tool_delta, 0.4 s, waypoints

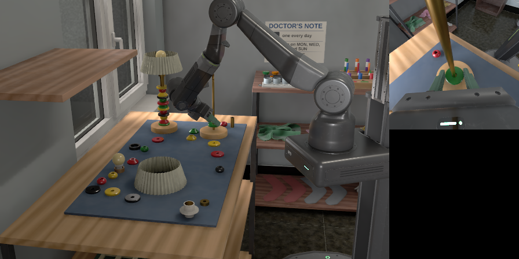R 60 631 1821, 59 70 39, 55 0 -84, 44. Base. Camera 699, -1 34 94, 100 2 0

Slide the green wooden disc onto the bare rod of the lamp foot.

R489501511499500499514 B500500500
